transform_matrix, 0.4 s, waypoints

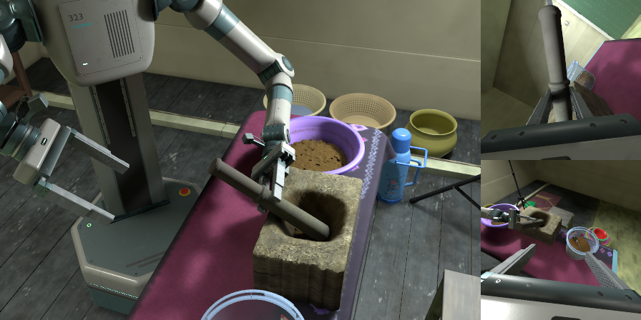R 680 -123 417, 32 66 -68, 90 -44 -1, 128. L 641 224 194, 85 -53 0, -34 -54 -77, 43. Camera 1399 -167 1036, -71 30 -64, 43 90 -5
right matrix: 0.304 0.897 0.322 0.680 0.605 -0.443 0.662 -0.123 0.736 -0.006 -0.677 0.417; gripper: 0.128
left matrix: -0.404 -0.339 0.849 0.641 -0.653 -0.543 -0.528 0.224 0.640 -0.768 -0.002 0.194; gripper: 0.043

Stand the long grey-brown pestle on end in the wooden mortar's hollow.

right matrix: 0.304 0.897 0.322 0.680 0.606 -0.442 0.661 -0.122 0.735 -0.006 -0.678 0.417
left matrix: -0.388 -0.348 0.853 0.643 -0.629 -0.577 -0.521 0.225 0.674 -0.738 0.005 0.196; gripper: 0.034
